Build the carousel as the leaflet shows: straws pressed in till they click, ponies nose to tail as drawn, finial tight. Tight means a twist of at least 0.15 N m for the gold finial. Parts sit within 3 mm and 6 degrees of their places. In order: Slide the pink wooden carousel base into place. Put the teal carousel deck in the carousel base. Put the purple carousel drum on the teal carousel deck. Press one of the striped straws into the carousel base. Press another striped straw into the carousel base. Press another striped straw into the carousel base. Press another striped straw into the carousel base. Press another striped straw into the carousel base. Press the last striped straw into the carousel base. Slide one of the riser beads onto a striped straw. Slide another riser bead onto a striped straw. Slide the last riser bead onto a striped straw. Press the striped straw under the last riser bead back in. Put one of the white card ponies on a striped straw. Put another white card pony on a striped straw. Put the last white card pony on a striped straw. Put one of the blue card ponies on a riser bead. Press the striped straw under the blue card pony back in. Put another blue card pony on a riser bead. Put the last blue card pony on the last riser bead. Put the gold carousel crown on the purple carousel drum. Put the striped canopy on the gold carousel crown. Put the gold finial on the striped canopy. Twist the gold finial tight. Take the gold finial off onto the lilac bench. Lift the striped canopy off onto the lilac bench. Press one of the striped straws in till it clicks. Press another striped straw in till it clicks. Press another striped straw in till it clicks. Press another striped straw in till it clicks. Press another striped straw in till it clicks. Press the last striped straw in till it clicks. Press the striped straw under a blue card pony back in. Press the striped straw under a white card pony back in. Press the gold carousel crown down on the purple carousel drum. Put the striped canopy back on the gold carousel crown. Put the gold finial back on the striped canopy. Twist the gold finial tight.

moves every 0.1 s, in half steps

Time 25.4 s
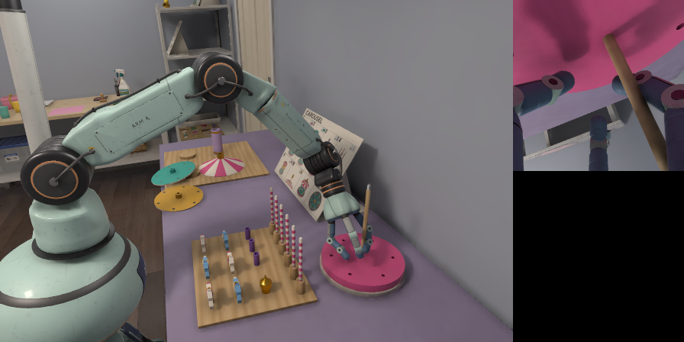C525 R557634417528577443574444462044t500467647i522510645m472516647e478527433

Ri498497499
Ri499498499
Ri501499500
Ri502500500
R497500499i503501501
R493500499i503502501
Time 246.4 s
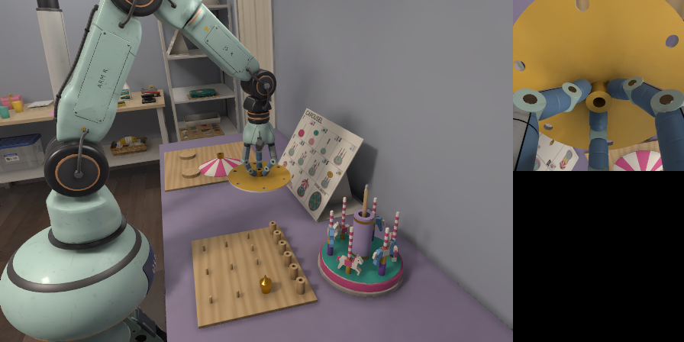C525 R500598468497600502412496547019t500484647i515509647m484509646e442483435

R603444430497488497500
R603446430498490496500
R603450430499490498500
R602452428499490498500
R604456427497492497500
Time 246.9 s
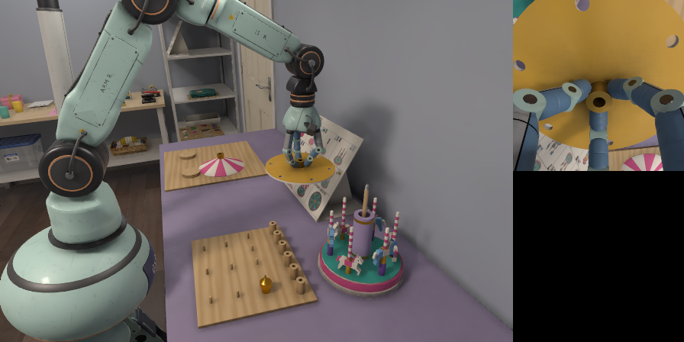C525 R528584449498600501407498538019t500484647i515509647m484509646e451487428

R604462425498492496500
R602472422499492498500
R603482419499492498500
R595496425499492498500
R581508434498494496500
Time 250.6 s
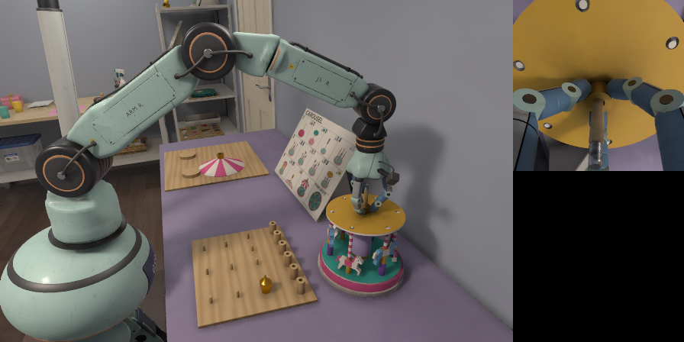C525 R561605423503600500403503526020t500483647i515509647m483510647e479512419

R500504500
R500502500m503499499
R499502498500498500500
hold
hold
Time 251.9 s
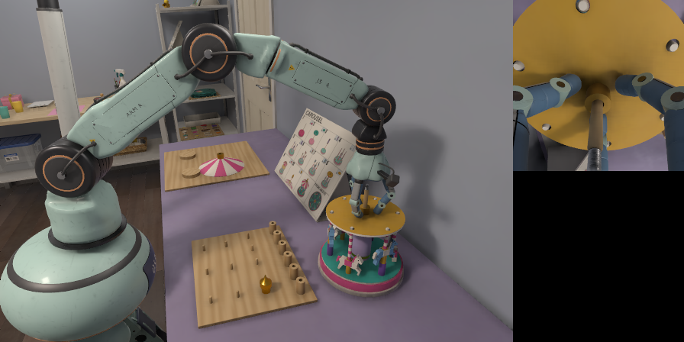C525 R561606423503600500403503525039t500472647i523514647m475514647e479513419

hold
hold
R501498502
R501486502
R500468500
R500444500
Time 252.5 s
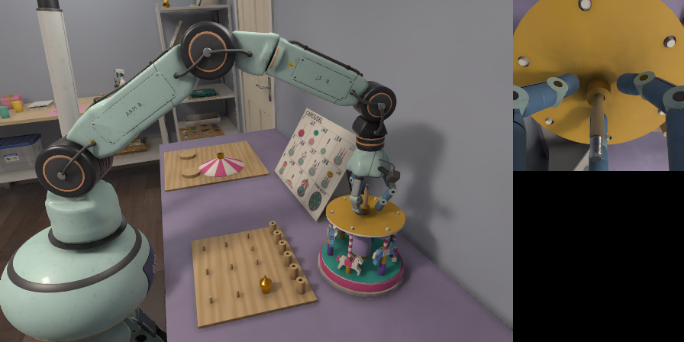C525 R561603423503600500403503525040t500472646i524514647m476514646e478511419

R500426500
R500422500
R498432501
R493454516
R486476536499500503500
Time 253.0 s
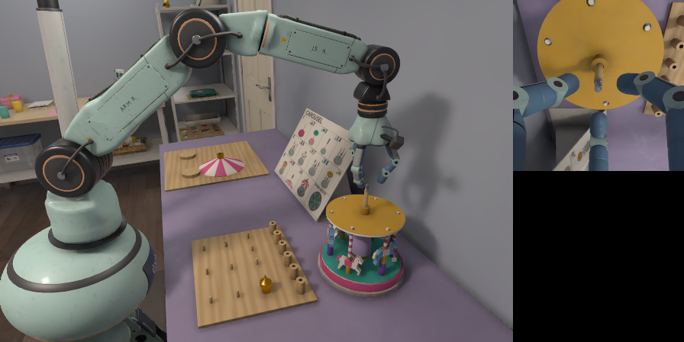C525 R561585424503600500403503525040t500472646i524514647m476514646e474506419

R473496567
R461506594
R450514611501498502500
R446518617
R446522617501498502500
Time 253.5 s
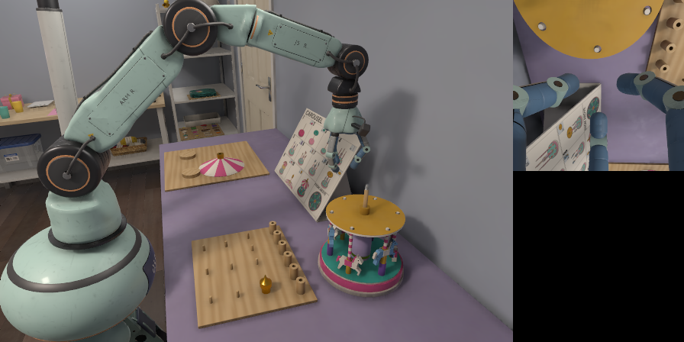C525 R550587449501600500403501524040t500472646i524514647m476514646e468501430

R442524618
R440526617501498502500
R439526616
R438526614501498502500
R438528612503498501500
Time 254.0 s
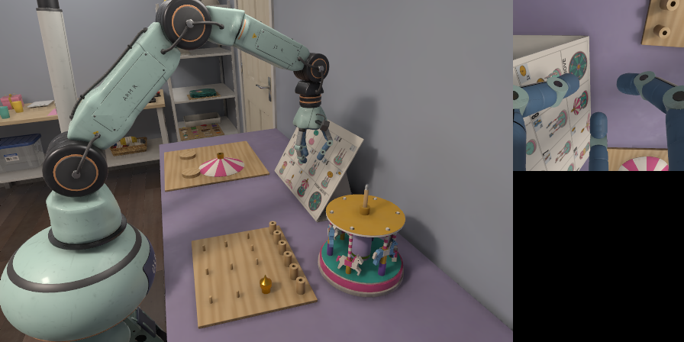C525 R534594481500600499403500522040t500472646i524514647m476514646e462500444

R436528613
R433528611503498501500
R432528610503498501500
R432528608504498500500
R432530608504498500500
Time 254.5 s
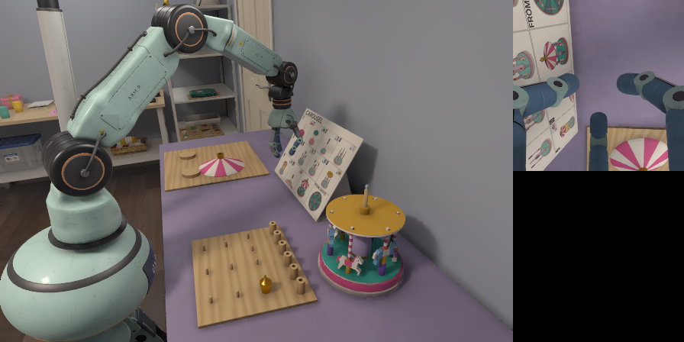C525 R515602511500600501402500521040t500472646i524514647m476514646e456503458

R428530609504498500500
R427528607504496500500
R426528606
R426528604504498498500
R423528603504498498500
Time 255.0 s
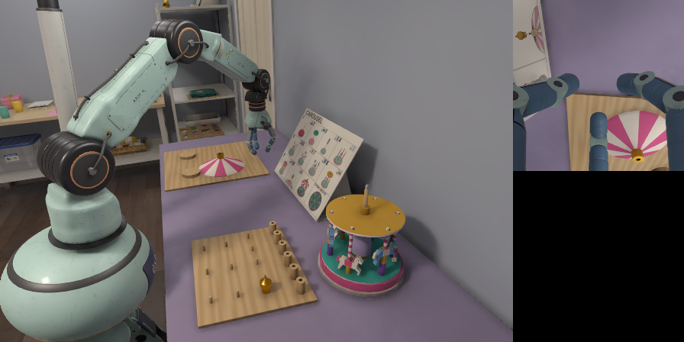C525 R495609540500600504402500518040t500472646i524514647m476514646e450511473

R420528602504498500500
R419528602504498500500
R419526602506498498500
R418526600506498498500
R415526599504498498500
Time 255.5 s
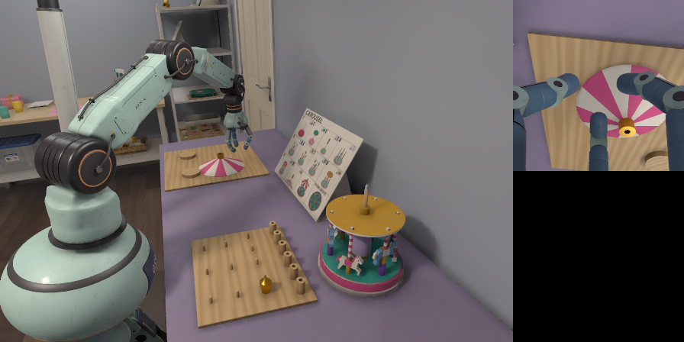C525 R473617568502600507401500517040t500472646i524514647m476514646e440524489

R416526597504498498500
R424526589506498498500
R438524575
R455520555504498498500
R475514534
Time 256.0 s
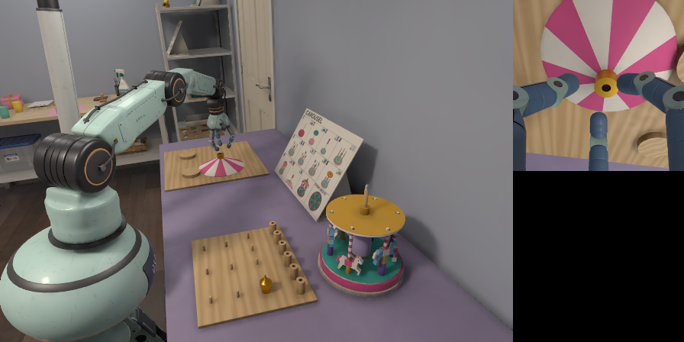C525 R456623588503600509401502515040t500472646i524514647m476514646e430545502

R490506517
hold
hold
hold
R498508501
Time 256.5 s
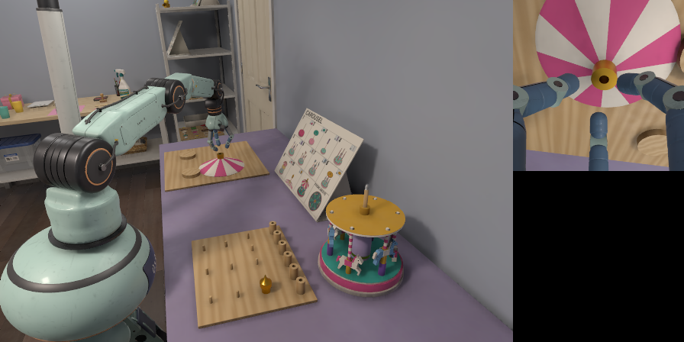C525 R454624592503599510401502515040t500472646i524514647m476514646e429549503

R494518502
R493534503
R494544502
R498540501
R500526500
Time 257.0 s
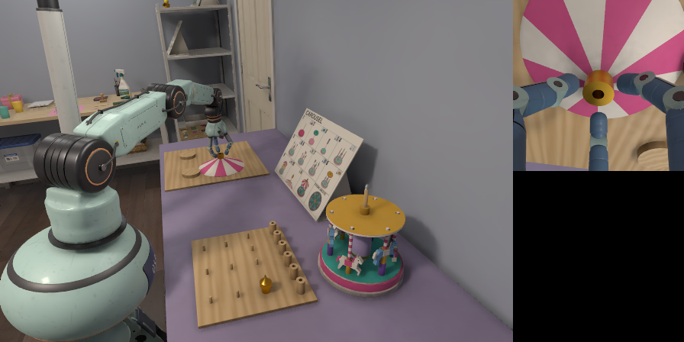C525 R452632592503599510401502515040t500472646i524514647m476514646e428554504

R500512500
hold
hold
Rt500504500i495497499m504498500
hold
Rt500504500i495497500
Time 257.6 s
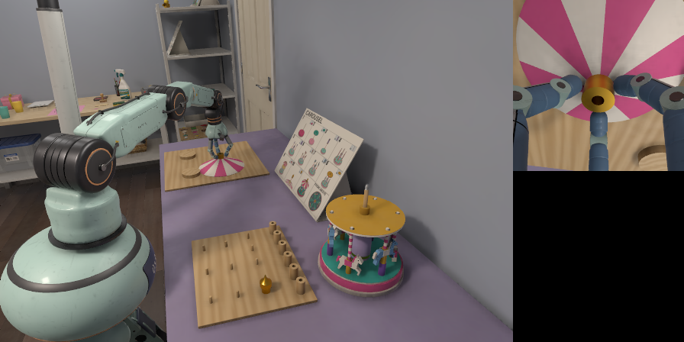C525 R452634592503599510401502515033t500475646i520512646m479513646e428555504

Rt500504500i496498500m504498500
Rt500504500i496498500m504498500
Rt500504500i496498500m504498500
Rt500502500i500499500m504497500
Rt500501500i499499500m500499500
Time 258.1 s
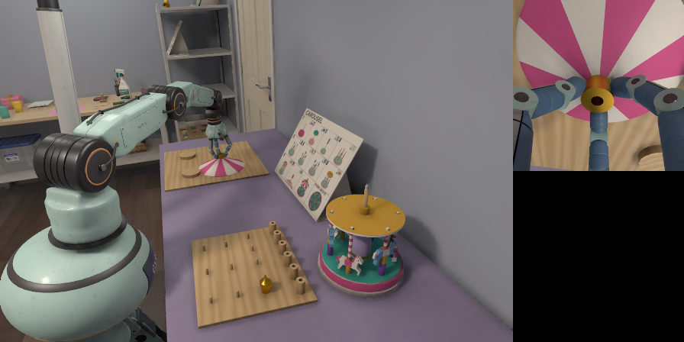C525 R452634592503599510401502515026t500478647i518511647m482511647e428554504

Rt500504498i494496497m504497498
hold
R500500500i495497497m503498498
R501486502t500503499i496497498
R502474499
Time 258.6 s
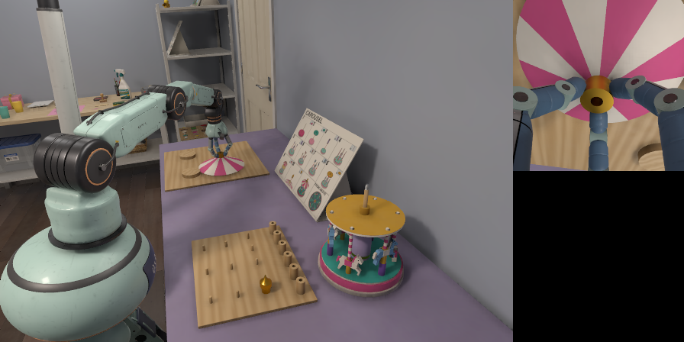C525 R452633592503599510401502515025t500479646i517510646m482510646e428554504

R506470493500502500500
R515474483
R534478462500504500500
R552480438498508501500
R567476416499510503500
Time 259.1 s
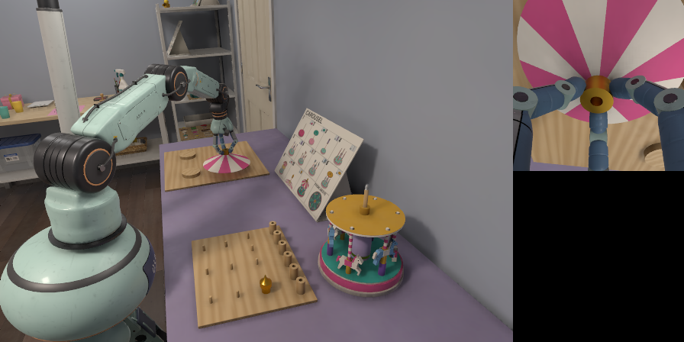C525 R461626582503600509402501519025t500478646i517510646m482510646e432539499

R574472407499512503500t500504499m504498499
R578468401496514502500
R580466398496514502500t500505498i495496498m505498498
R575462398496514502500
R573458399496516502500
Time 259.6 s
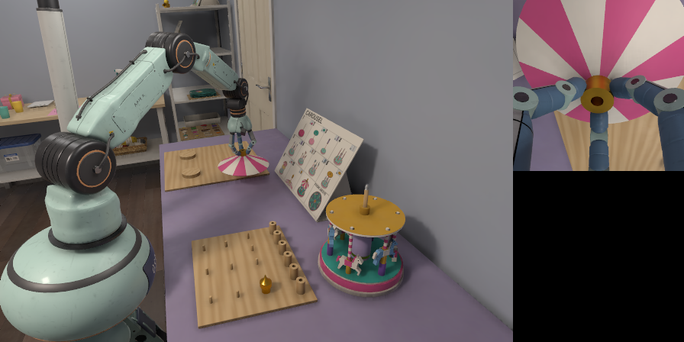C525 R482617555503600508405500532025t500479646i517510647m483511646e443517483

R571456400498516501500
R570456400498516501500
R569454399496516502500
R569452399496516502500
R569450399497518499500
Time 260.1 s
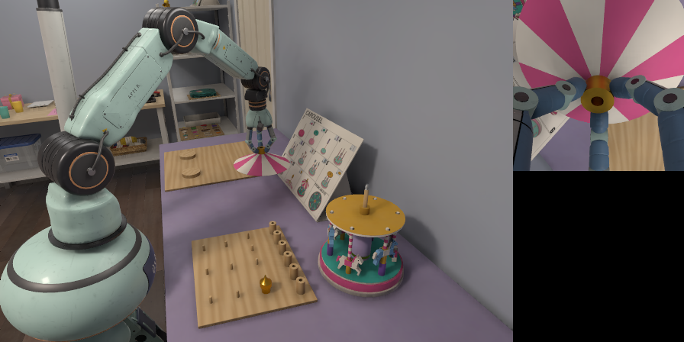C525 R501604527503600506411500546025t500479646i517510647m483511646e449503466

R567448399497518499500
R565450400497518499500
R564448398498518501500
R562448397498518501500t500503499m503497499
R564448396497518499500i496497498m502498499
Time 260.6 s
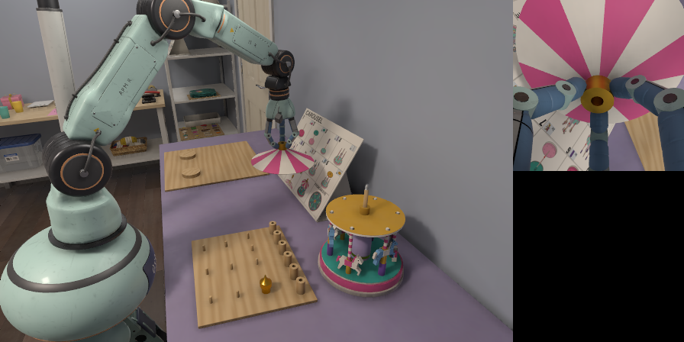C525 R518590500504600505420500561025t500479646i517510647m483510646e452494450

R564448396497518499500
R561450395499518498500
R560450393499518498500i495496498m504498499
R560452393499518498500
R560454393499518498500t500504498m504497498
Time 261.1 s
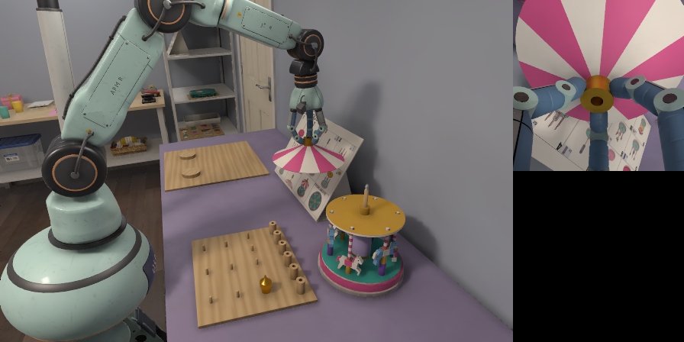C525 R535577471506600504432501573025t500479646i517510647m483510646e454491437

R558458394499516498500
R559464390499516498500
R558470388499516498500
R559480385499514498500
R560490387499514498500
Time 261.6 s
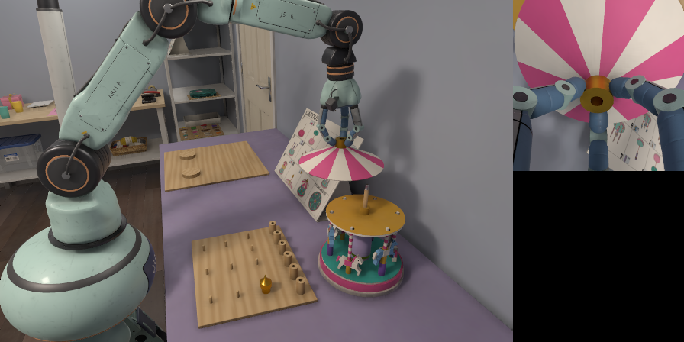C525 R551569441507600504443501582025t500479646i517510647m483510646e461493426

R554502398499512498500
R547510414499510498500t500504499i496497498m503498499
R534512441499508498500i495496498
R522510463t500503499i497497498m502499499
R509504485m503499499
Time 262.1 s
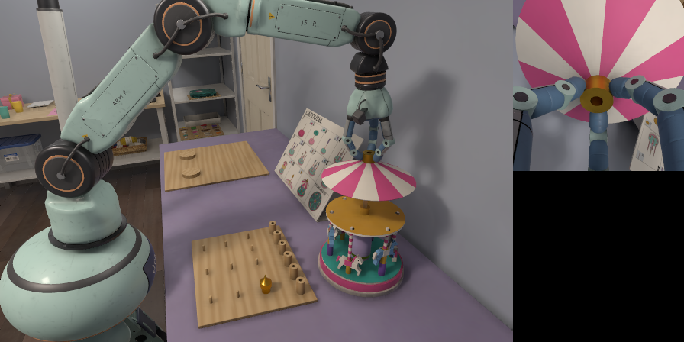C525 R561571424509600503449502586025t500478646i517510647m483510646e469500418

R503502497
R500500500
hold
R500500500
R501508502501500497500
R499518503501498497500
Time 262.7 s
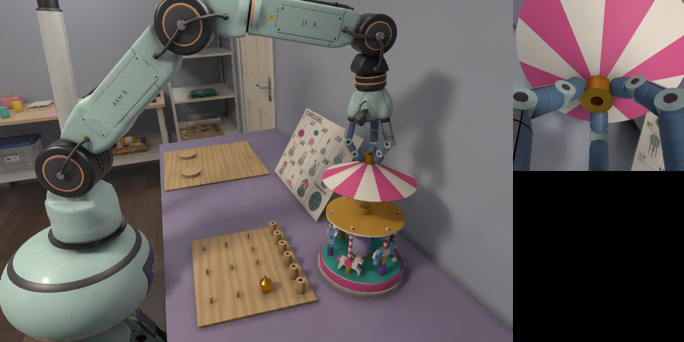C525 R561571423509600503449502586025t500478646i517510646m483511646e469500418

R499526503
R499530503499498498500
R500530500
R500528500t500504498i496497498m503497498
R500536500
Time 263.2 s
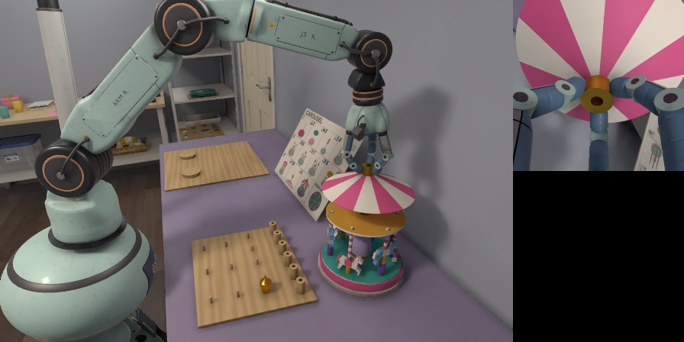C525 R561580424511599503448503585025t500479646i517510646m483511646e469500418

R500540500i495496498
R500548500t500504499m503498499
R500552500t500503499i496497498m502498499
R500546500
R500532500t500504499
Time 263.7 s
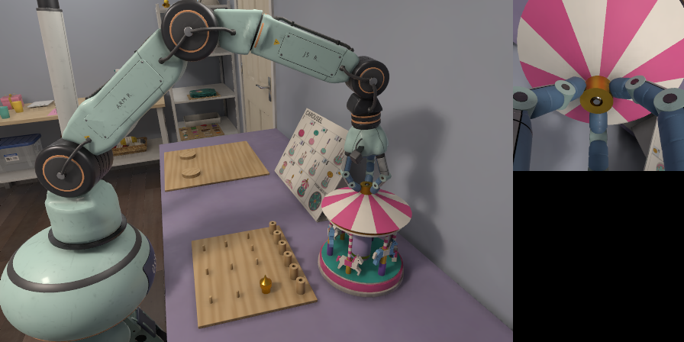C525 R561592424510599503447503585025t500478646i517510646m482510646e472503418

R500518500
hold
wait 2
Rt500502499i499498499m502499499
Rt500500499i499500500m501500500
Rt500498500i502501500m498501500
